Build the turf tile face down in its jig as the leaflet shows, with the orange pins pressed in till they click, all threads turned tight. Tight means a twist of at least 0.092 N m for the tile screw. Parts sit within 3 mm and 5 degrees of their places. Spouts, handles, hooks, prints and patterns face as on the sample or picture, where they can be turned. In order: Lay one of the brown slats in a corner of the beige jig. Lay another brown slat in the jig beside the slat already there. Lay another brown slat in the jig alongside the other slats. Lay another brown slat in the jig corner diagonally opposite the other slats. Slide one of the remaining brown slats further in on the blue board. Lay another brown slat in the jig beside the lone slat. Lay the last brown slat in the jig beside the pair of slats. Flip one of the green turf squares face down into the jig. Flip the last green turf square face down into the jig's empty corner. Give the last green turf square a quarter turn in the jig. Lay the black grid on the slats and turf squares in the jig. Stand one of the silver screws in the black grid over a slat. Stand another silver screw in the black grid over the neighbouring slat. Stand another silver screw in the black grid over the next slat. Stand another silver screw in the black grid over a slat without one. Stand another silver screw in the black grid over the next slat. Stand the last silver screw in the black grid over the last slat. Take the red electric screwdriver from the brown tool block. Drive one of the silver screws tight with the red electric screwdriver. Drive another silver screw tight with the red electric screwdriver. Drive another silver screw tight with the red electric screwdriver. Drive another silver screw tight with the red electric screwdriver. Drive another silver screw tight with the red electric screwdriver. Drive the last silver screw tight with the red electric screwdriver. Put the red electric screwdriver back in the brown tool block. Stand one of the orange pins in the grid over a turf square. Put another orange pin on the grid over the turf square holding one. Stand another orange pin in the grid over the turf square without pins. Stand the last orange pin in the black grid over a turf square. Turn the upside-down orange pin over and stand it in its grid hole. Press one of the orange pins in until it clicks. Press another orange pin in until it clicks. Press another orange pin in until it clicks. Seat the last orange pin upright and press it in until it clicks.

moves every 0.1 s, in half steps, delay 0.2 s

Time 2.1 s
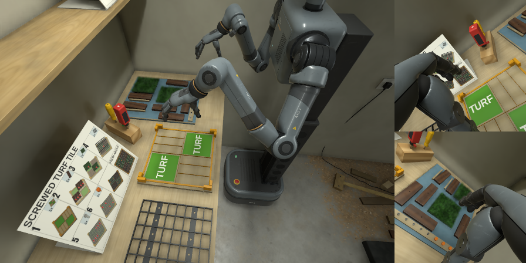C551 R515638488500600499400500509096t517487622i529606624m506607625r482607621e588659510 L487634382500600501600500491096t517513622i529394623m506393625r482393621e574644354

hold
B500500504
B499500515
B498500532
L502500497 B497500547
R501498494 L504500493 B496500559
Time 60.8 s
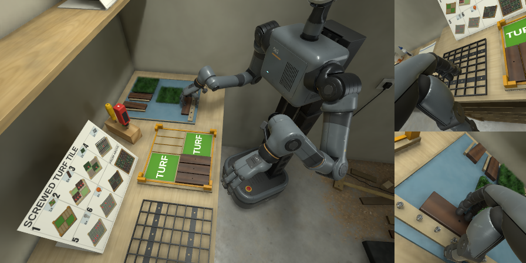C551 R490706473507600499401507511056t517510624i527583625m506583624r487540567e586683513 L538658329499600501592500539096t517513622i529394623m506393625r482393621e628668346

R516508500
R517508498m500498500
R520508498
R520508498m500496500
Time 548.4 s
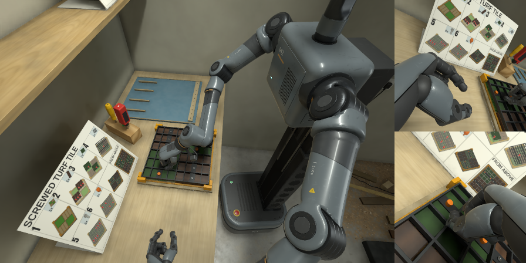C551 R471704366493600499402493484000t538558611i525545562m506540565r487537560e528637455 L476679288512540591598482495011t517473623i525435625m506456575r487460567e562612276

R562498552
R564498553i500499500e528502560 L504500498
R566498554e528498560
R564498553t500502499e531496557
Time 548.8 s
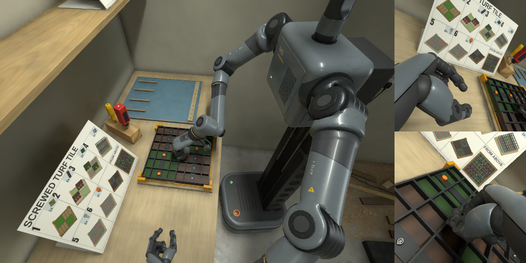C551 R485703378494600498401494484000t538561607i525544561m506540565r487537560e535639470 L476679289512540591598482495011t517473623i525435625m506456575r487460567e562612276

R562500552e535494555
R559498550e533492551
R547500539
R531500527
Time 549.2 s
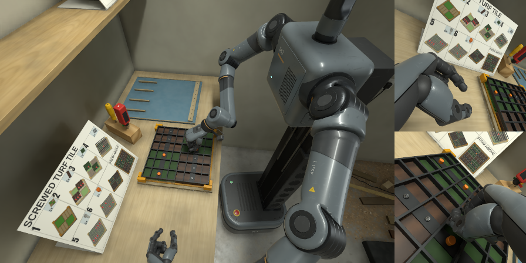C551 R499702390494600498401494484000t538561607i525544561m506540565r487537560e542639483 L476679288512540591598482495011t517473623i525435625m506456575r487460567e562612276

R515500513
hold
hold
hold
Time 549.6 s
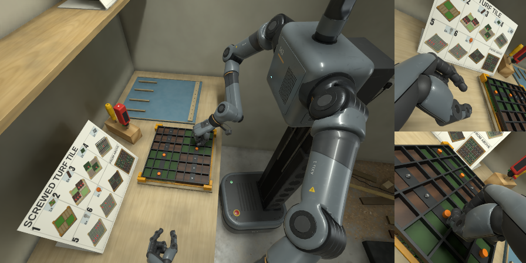C551 R506702396494600498401494484000t538561607i525544561m506540565r487537560e546637489 L476679288512540591598482495011t517473623i525435625m506456575r487460567e562612276

L500500500
hold
R499504497
R496510491
R495516488
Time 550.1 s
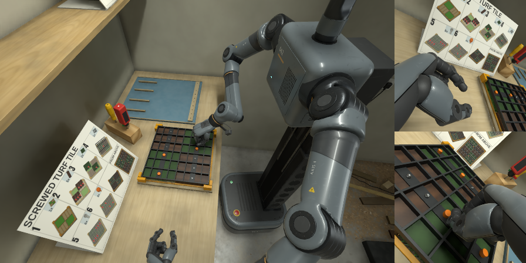C551 R506702396494600498401494484000t538561607i525544561m506540565r487537560e546637489 L476679288512540591598482495011t517473623i525435625m506456575r487460567e562612276

R494520490
R499522495
R503522499
R504528505t499501499
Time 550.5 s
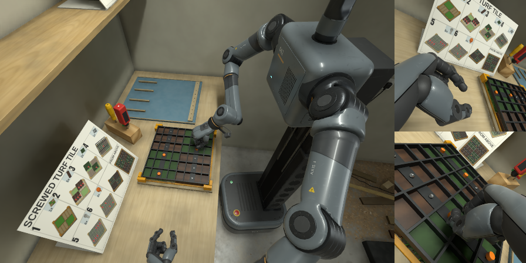C551 R505705394494600498401494484000t538562606i525544561m506540565r487537560e546639487 L476679288512540591598482495011t517473623i525435625m506456575r487460567e562612276

R502532504t499501499
R502536504t499500500e500504493
R502540504
R500542504t500498504
